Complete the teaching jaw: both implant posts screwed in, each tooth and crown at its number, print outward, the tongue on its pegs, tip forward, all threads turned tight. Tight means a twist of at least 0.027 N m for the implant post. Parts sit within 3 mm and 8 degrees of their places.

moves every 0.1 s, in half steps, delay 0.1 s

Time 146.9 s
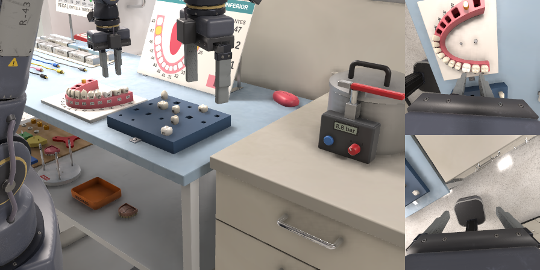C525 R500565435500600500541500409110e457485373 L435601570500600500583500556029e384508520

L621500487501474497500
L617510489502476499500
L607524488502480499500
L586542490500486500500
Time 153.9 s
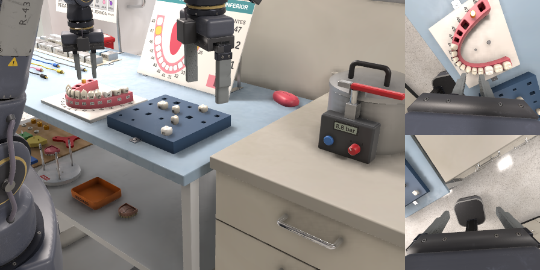C525 R500565435500600500541500409110e457485373 L421600563500600500596500527030e373502515

L599500427500470500500e545502500
L604498425499470498500
L603498426499470498500
L600498429500470500500
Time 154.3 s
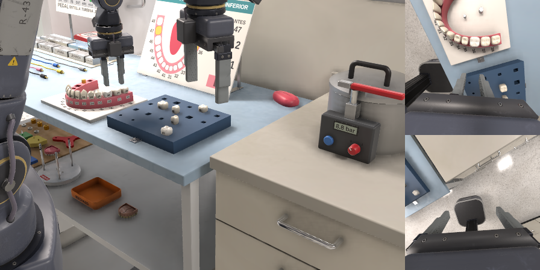C525 R500565435500600500541500409110e457485373 L442601548500600500589500546030e383501514

L600498429500470500500
L601498428502470499500
L600500429501470497500e571518489
L596508430499472498500
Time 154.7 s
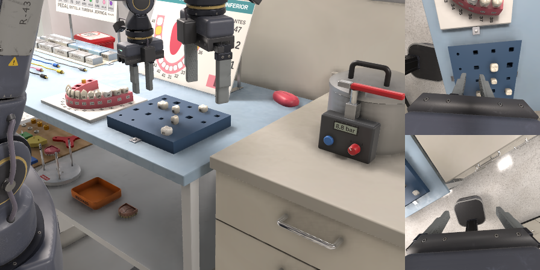C525 R501565435500600500541500409110e457485373 L463601534499600501577500564030e397503512

L591524434499478498500
L571542450500486500500
L544558469500492500500
L517562487
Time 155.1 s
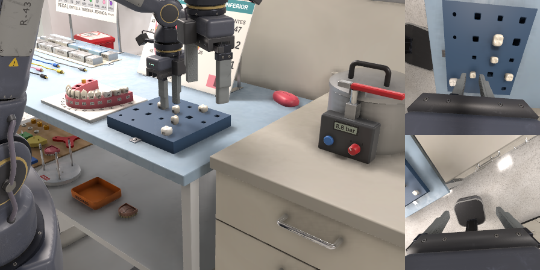C525 R501565435500600501541501409110e457485373 L481607522499600500567500574030e412509510

L502552495
L499534498
L497516499
hold
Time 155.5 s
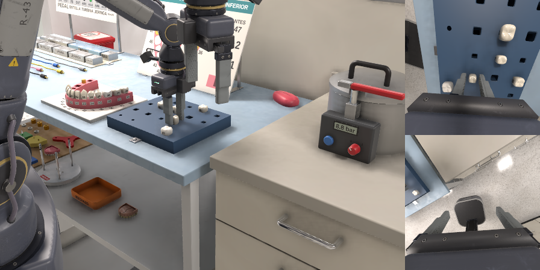C525 R501565435500600501541501409110e457485373 L482616521499600500567501575030e418514510

hold
hold
L498498501
L496498501500500500470
hold
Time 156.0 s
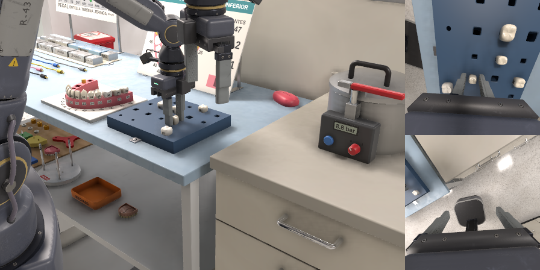C525 R501565435500600501541501409110e457485373 L482617521500600500567500575030e418514511

hold
hold
hold
hold
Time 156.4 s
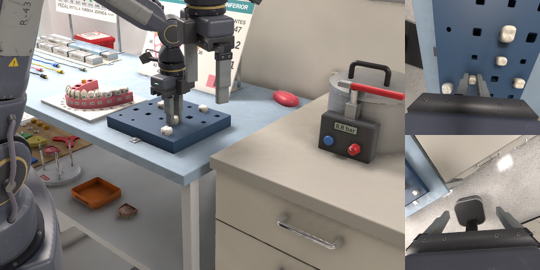C525 R501565435500600501541501409110e457485373 L481617522500600500567500575018e417514511

L500492500
L499468498
L496438501e475476496
L478412515502506499500e452462498
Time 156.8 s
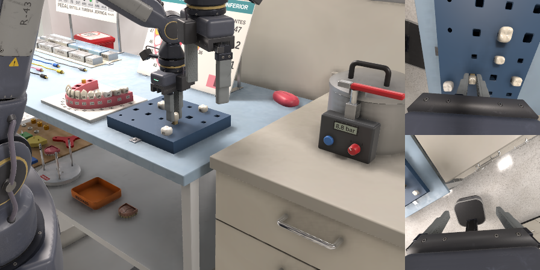C525 R501565435500600500541501409110e457485373 L482613522500600500567500575018e417513510

L452406533500512500500
L426424553500522500500
L407458566500530500500
L394484578500536500500
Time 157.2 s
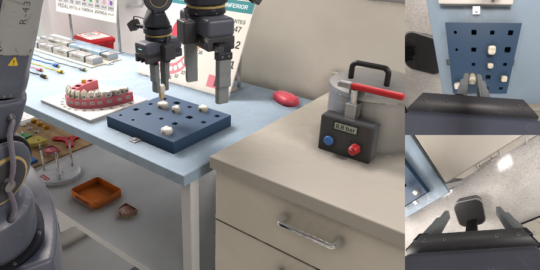C525 R500565435500600501541501409110e457485373 L471597530500600501575500567018e404505510

L394494578500538500500
L392498578501538502500
L392498578501538502500e435498514
L396498575501538502500e438502512
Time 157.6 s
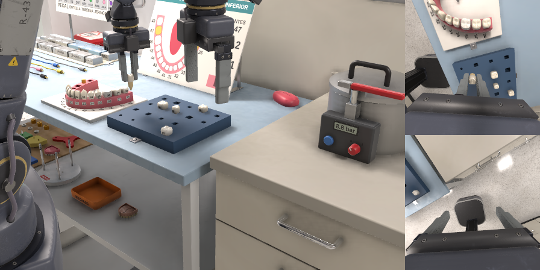C525 R500565435500600501541501409110e457485373 L449596546500600500589500545018e389501513

L394498578500538500500
L396498577500538500500
L396498575500538500500
L394500576501538502500
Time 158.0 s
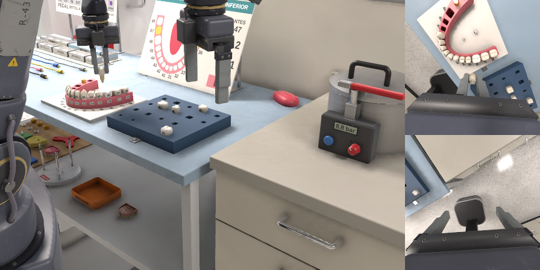C525 R500565435500600501541501409110e457485373 L427596562501600500598499519018e376501514

L392504578501536502500
L402518570500530500500
L416534561500524500500
L444544540503514501500e481532528
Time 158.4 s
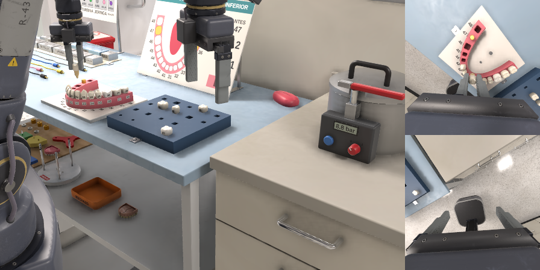C525 R500565435500600501541501409110e457485373 L408597576500600500600500498018e369504517

L473544519503506501500
L491526503
L497510499
hold
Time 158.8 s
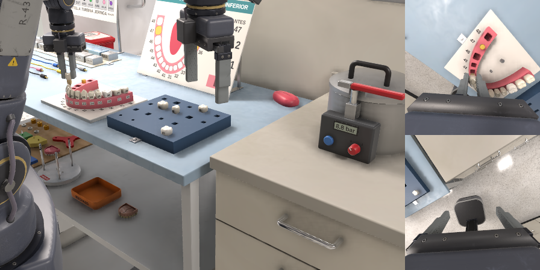C525 R500565436500600500541500409110e457485373 L401606581500600500600500491018e366509522

hold
L501510497
L499522498
L499528498
L499526498
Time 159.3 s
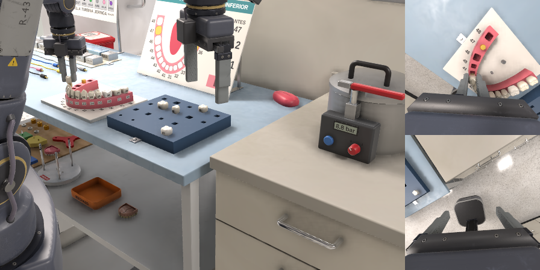C525 R500565435500600500541500409110e457485373 L401608581500600500600500491018e366510523

L499522498
L499518498
L499514498
L499510496
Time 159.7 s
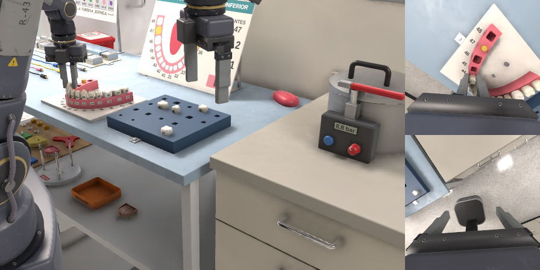C525 R500565435500600500541500409110e457485373 L401614582500600500600500491018e367513524

L499504498
L499502498
hold
hold
L499498498
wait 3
L499498498500500500510
L499498498500500500509
hold
hold
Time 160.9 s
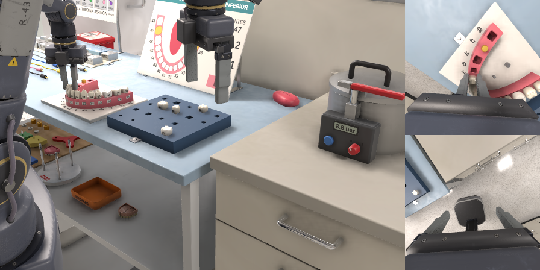C525 R500565435500600500541500409110e457485373 L401615582500600500600500491018e367513525

hold
hold
L501488497
L500462496
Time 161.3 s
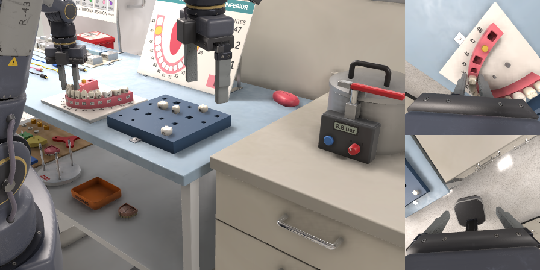C525 R500565436500600500541500409110e457485373 L401615582500600500600500491027e367513525

L515438488500498500505
L547430472500492500500
L581442455500482500500
L603466443500470500500
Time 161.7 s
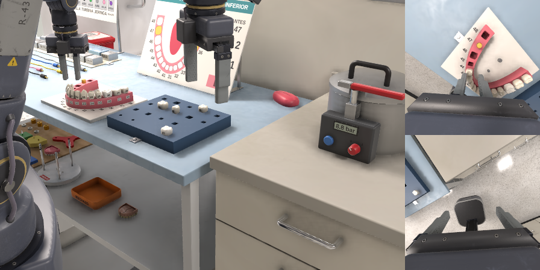C525 R500565435500600500541500409110e457485373 L403607580500600500600500492027e368508521

L610484440500460500500
L613494437500456500500
L612498439500458500500e555504499
L614498439499458498500e558508502
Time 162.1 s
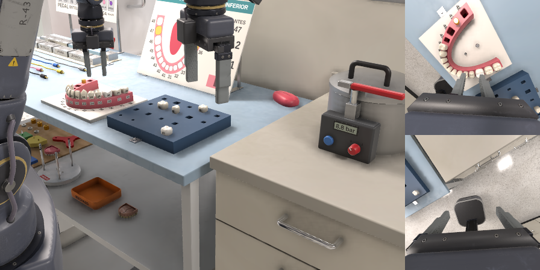C525 R501565435500600500541500409110e457485373 L424600570500600500599500515032e378505518

L614498439499458498500e565510497
L611498437500458500500e572512493
L613500437500458500500e576516491
L614500439502458499500e579518488
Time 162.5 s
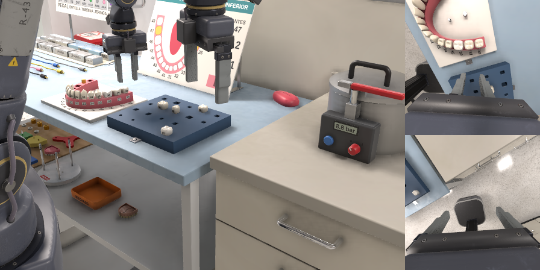C525 R500565435500600500541500409110e457485373 L451601556500600500588501547032e392507518

L614506439501458497500
L603520445499464498500
L587538453500474500500
L553558470500486500500
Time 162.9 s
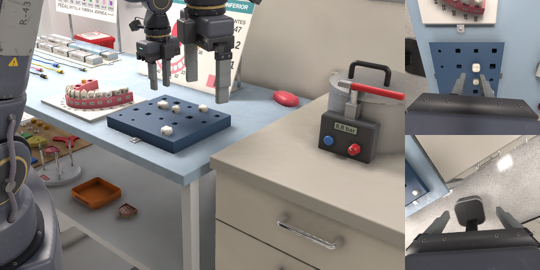C525 R501565435500600500541500409110e457485373 L471602545500600500573500568032e408512515

L524564485
L505554496
L499538498
hold
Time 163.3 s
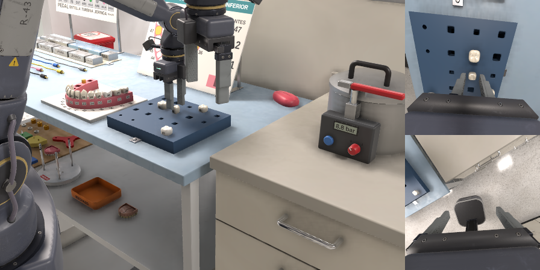C525 R501565435500600500541501409110e457485373 L482614540500600500567501575032e417519515

L497504499502500499500
hold
hold
L500498500500500500469
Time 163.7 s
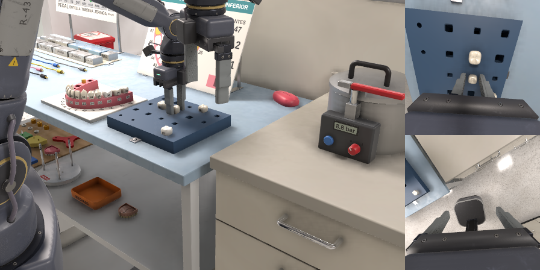C525 R500565435500600501541501409110e457485373 L482617540500600500567500575032e418519515

hold
hold
hold
hold
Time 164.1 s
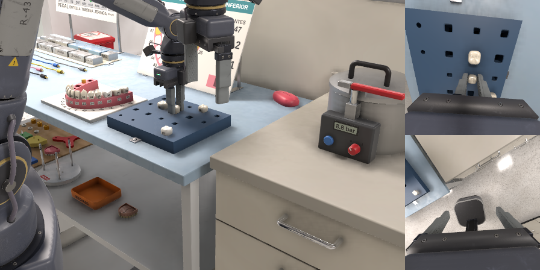C525 R501565435500600500541501409110e457485373 L482617540500600500567500575020e418520515

hold
L497488499
L497462499
L492434501500502500500
L476410511500506500500e461464498
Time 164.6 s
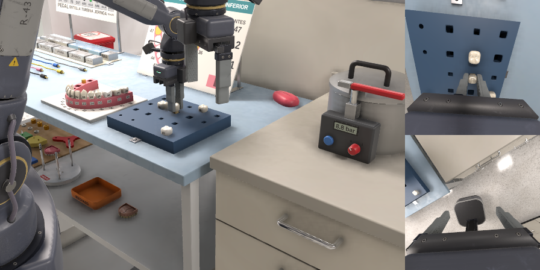C525 R501565435500600500541501409110e457485373 L482616540500600500567500575019e417518515

L452408526500514500500
L424434543500528500500
L404462553498538501500
L393482561500544500500
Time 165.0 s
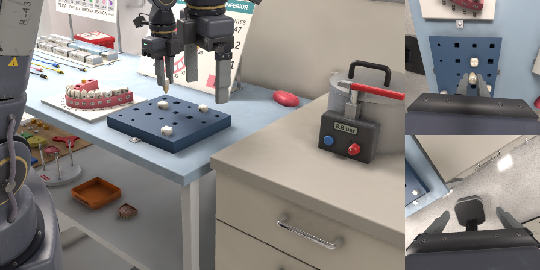C525 R500565435500600501541501409110e457485373 L473598545500600501574499567019e406510515

L393494561500544500500
L392498559501544502500
L394498559501544502500
L391498562500544500500
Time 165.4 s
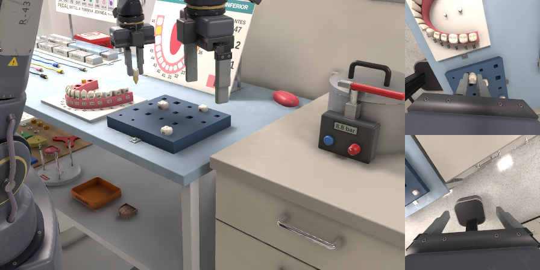C525 R500565435500600500541501409110e457485373 L451596557500600500591500541019e391506517

L393498561500544500500e438504512
L393498561500544500500
L393498561501546502500
L394500559501546502500
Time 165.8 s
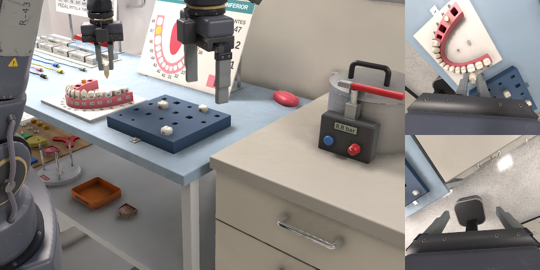C525 R500565435500600500541501409110e457485373 L429596570500600500599500511019e378506519

L399510555501542502500
L404526553500534500500
L426540542500522500500
L452546526500512500500
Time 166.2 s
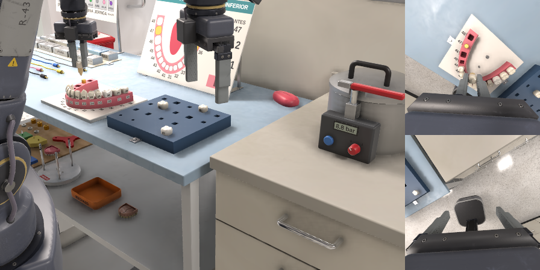C525 R500565435500600501541501409110e457485373 L408598582500600500598500482019e369508521

L480538510
L494518500
hold
hold
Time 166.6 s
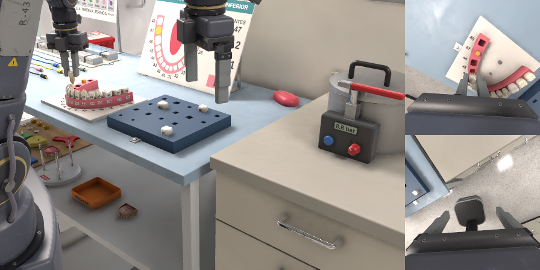C525 R500565436500600500541500409110e457485373 L401606586500600500597500476019e367512524

hold
L501510497
L501522497
L501528497
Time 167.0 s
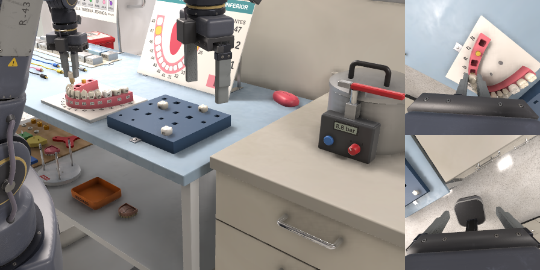C525 R500565435500600500541500409110e457485373 L401607586500600500597500476019e367513524

L499526498
L499522498e495512508
L499518496
L499514496
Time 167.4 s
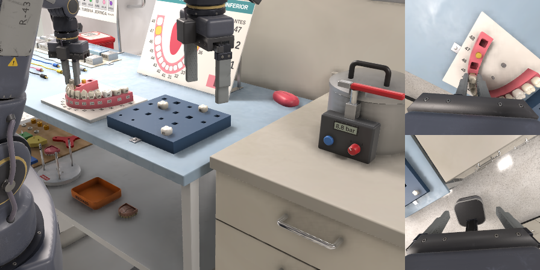C525 R500565435500600500541500409110e457485373 L401612586500600500597500476019e368515527

L499508498
L499504498
L499502498
hold
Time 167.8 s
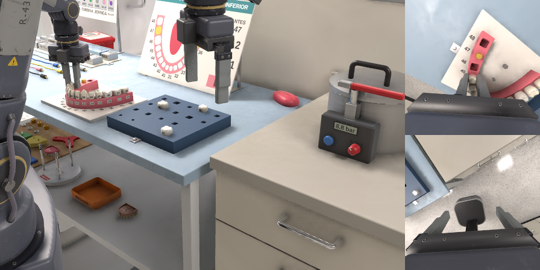C525 R500565435500600500541500409110e457485373 L401615586500600500597500476019e367516527

hold
L499500496500500500510
L499500496500500500509
hold
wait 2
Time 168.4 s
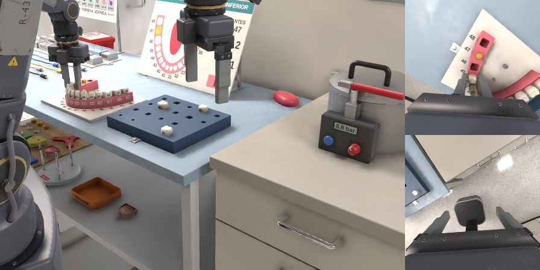C525 R500565435500600500541500409110e457485373 L401615586500600500597500476028e367516527

hold
L499484498
L499460498
L508448516502502499496
L522456547
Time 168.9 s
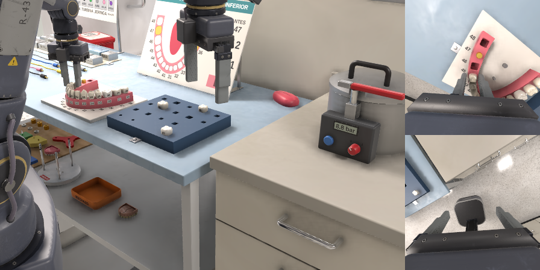C525 R500565436500600500541500409110e457485373 L401612586500600500597500477028e367515526

L528488564500500500500
L522520554
L514538533
L504538511
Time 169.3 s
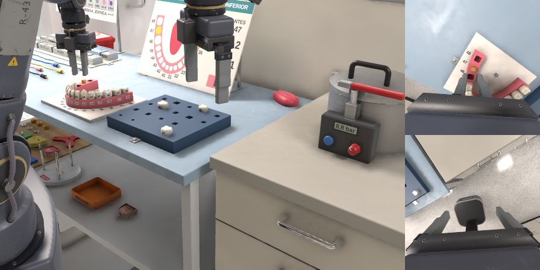C525 R500565436500600500541500409110e457485373 L405608596500600500597500476024e372522531

L500524500
L499510496
L499500498
hold
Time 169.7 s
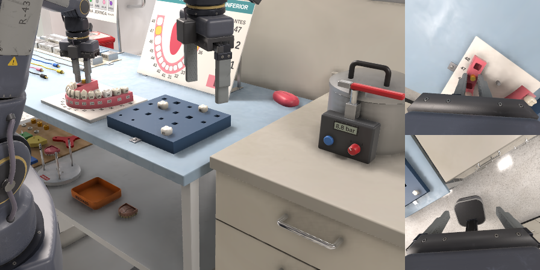C525 R500565435500600500541500409110e457485373 L406615598500600500597500476024e374526533

hold
L499498498500500500476
L501498497
hold
L501498497500504500500
L499498498500524500500
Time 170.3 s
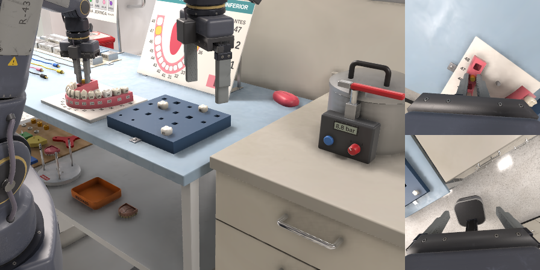C525 R500565435500600500541500409110e457485373 L407615599500600500597500476013e374527534

L499498498500544500500
L499498498502550499500
L499498496502548499500
L499498496500538500500
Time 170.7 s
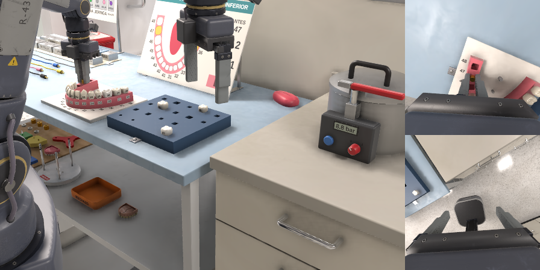C525 R500565436500600500541500409110e457485373 L407615599500600500588500453013e373527534

L499498498500528500500
L499498498
hold
hold
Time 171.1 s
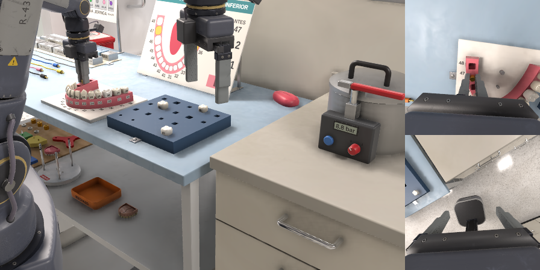C525 R500565435500600500541500409110e457485373 L407615599500600500577500436012e372527534

L499498498501524502500e493510505
L499498498501546502500
L499498498500550500500
L499498496500542500500
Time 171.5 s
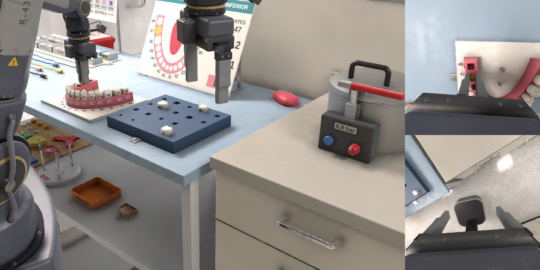C525 R500565435500600500541500409110e457485373 L407615599500600500570501429012e371528534

L497498499500526500500
hold
L499498498
hold
